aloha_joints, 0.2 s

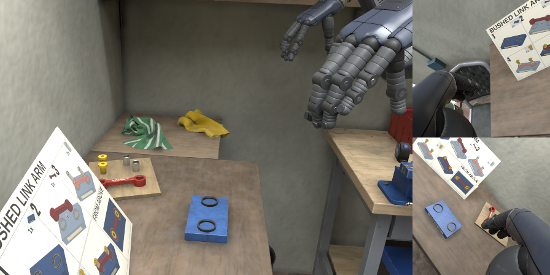R joints 95 79 -38 97 86 -105 -4, 341 -490 1271, 0 0 -100, 100 0 0, 96, tips 15 -12 123, 21 106 124, 4 106 125, -13 107 122, -28 104 102. L joints -49 87 36 65 -57 -98 0, 586 -23 1293, 0 0 -100, -100 0 0, 96, tips 15 12 123, 21 -106 124, 4 -106 125, -13 -107 122, -28 -104 102. Torso joints 692. Base. Camera 889 308 1415, -31 -87 -37, -95 32 4
[-0.858, 1.519, 0.632, 1.137, -0.988, -1.714, -0.006, 1.00, 0.015, 0.012, 0.123, 0.021, -0.106, 0.124, 0.004, -0.106, 0.125, -0.013, -0.107, 0.122, -0.028, -0.104, 0.102, 1.661, 1.386, -0.667, 1.696, 1.508, -1.837, -0.078, 1.00, 0.015, -0.012, 0.123, 0.021, 0.106, 0.124, 0.004, 0.106, 0.125, -0.013, 0.107, 0.122, -0.028, 0.104, 0.102, 0.692, 0.000, 0.000, 0.000]

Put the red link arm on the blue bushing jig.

[-0.854, 1.522, 0.634, 1.124, -0.987, -1.709, -0.001, 1.00, 0.015, 0.012, 0.123, 0.021, -0.106, 0.124, 0.004, -0.106, 0.125, -0.013, -0.107, 0.122, -0.028, -0.104, 0.102, 1.656, 1.387, -0.672, 1.690, 1.504, -1.834, -0.080, 1.00, 0.015, -0.012, 0.123, 0.021, 0.106, 0.124, 0.004, 0.106, 0.125, -0.013, 0.107, 0.122, -0.028, 0.104, 0.102, 0.692, 0.005, -0.001, -0.005]
